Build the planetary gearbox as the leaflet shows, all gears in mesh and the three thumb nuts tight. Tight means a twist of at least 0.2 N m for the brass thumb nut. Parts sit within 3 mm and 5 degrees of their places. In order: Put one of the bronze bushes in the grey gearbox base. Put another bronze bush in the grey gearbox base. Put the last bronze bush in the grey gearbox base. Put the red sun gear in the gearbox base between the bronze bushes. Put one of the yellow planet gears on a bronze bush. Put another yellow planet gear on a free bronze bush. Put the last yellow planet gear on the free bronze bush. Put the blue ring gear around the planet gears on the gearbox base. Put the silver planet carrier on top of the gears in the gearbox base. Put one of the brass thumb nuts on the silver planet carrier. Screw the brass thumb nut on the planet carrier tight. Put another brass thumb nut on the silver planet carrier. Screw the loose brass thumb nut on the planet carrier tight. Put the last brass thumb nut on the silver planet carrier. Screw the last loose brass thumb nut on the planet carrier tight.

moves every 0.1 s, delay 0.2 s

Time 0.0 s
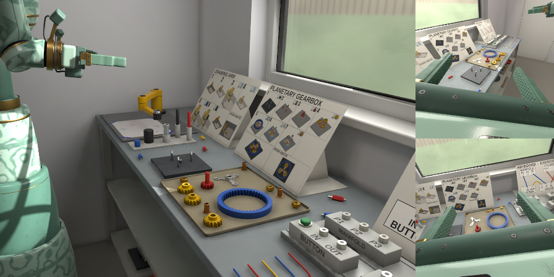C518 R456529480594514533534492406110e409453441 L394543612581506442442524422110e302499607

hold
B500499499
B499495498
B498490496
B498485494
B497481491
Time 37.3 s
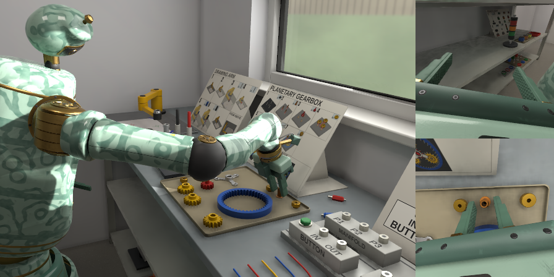C518 R560627511528594520559500419032e506573439 L390669582595506469469524408110e313612556

hold
R500500500500500500468
hold
R499499500
hold
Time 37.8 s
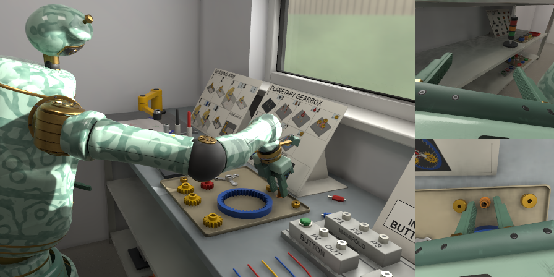C518 R561627512528594520559500419027e506573439 L390669582595506469469524408110e313612556

R500495500
R500487500
R500476500
R499464500
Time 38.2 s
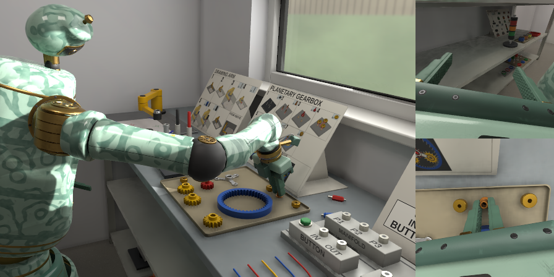C518 R560627512528594520559500419013e506573439 L390669582595506469469524408110e313612556

R495460503
R488463509
R484473513
R484486513
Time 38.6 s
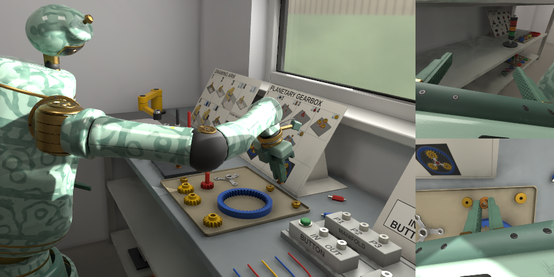C518 R560614512528594520559500419013e507567439 L390669582595506469469524408110e313612556

R488495509
hold
hold
R500500500
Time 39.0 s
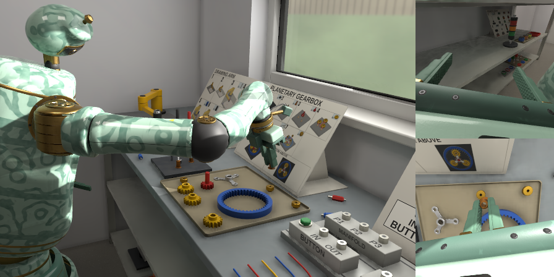C518 R554607517528594520559500419013e507563440 L390669582595506469469524408110e313612556

hold
hold
R492499506500499500500
R482499513500497500500
R470499522500495500500
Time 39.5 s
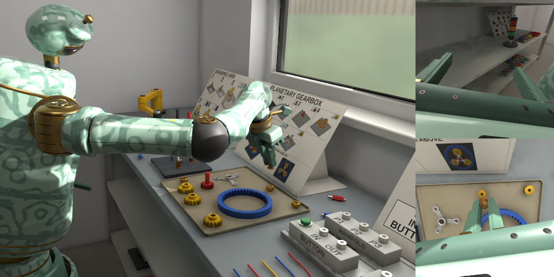C518 R553607517528594520559500419013e507563441 L390669582595506469469524408110e313612556

R462500529500493501500
R456500534499492501500
R455500535499492501500
R455499534500492500500e500504524
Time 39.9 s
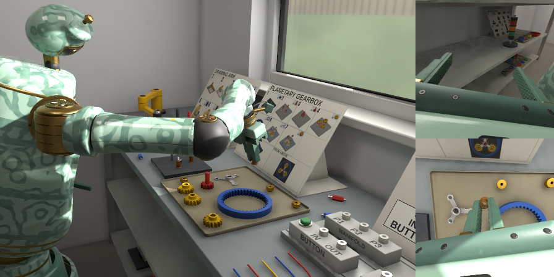C518 R540607527526594522565500424013e508563444 L390669582595506469469524408110e313612556

R455499534501492500500
R455500534500492501500
R455500535500492501500
R455499535500492500500
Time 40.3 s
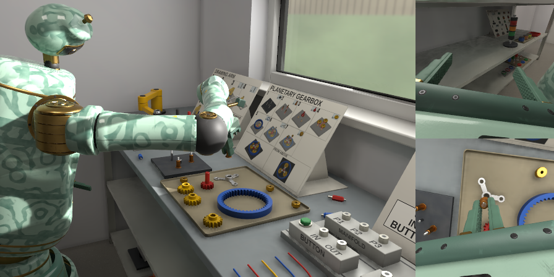C518 R521607541523594525574500432013e507564454 L390669582595506469469524408110e313612556

R454500534500492500500
R455500534501492500500
R455499535501492500500
R455499535501492500500
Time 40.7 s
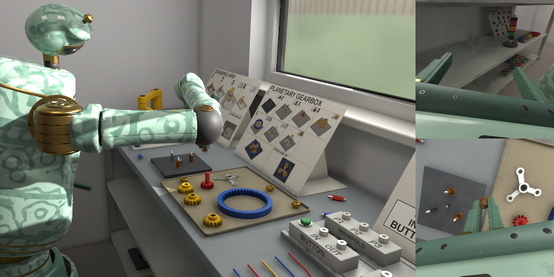C518 R502607555520594527581500441013e506563468 L390669582595506469469524408110e313612556

R455500534501492500500
R459501531501492500500
R465503527501493500500
R477509518
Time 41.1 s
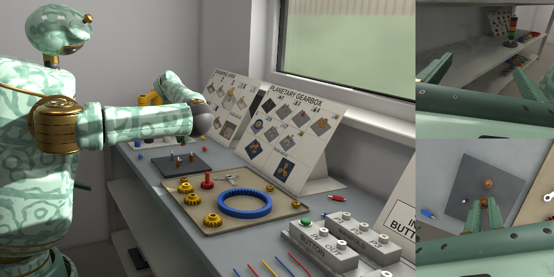C518 R483607569517594530587500451013e500563483 L390669582595506469469524408110e313612556

R488514508500498500500
R496511502
hold
hold
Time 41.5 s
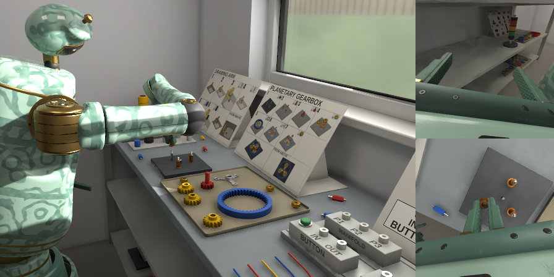C518 R475612575515594530590500456013e495565492 L390669582595506469469524408110e313612556

hold
R500504500
R500509500501501500500
R500511500
R500511499
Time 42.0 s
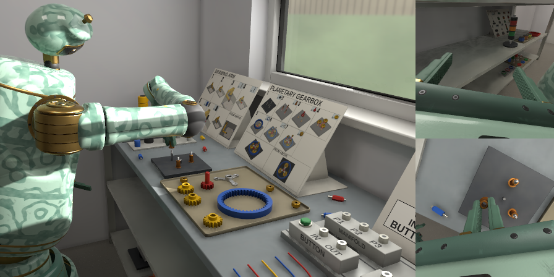C518 R475613576515594531590500456013e495566492 L390669582595506469469524408110e313612556

R500511500
R500513500
R500514499
R500514499
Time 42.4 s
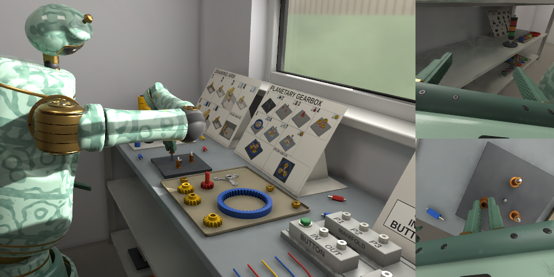C518 R475618576515594531589500455013e495569492 L390669582595506469469524408110e313612556

R500512499
R499510499
R499506499
hold
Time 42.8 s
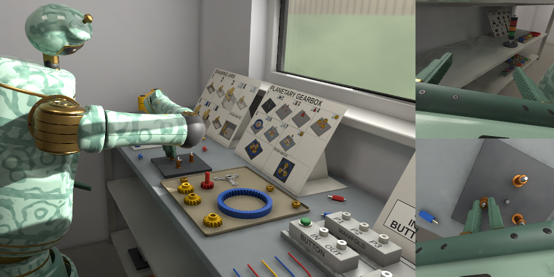C518 R475623576515594532589501455013e495573491 L390669582595506469469524408110e313612556

R500500499
hold
R500500499499500500514
R500499499499500500511
R500498500500500500500
hold
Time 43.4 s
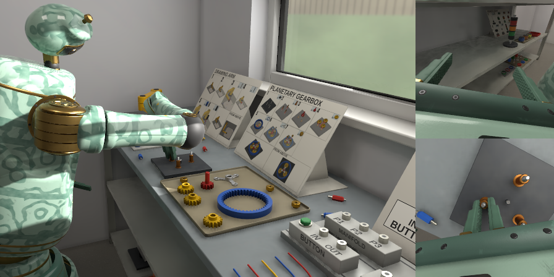C518 R475625576515594532589501455013e494574491 L390669582595506469469524408110e313612556

hold
hold
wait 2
R499490499
R500479499
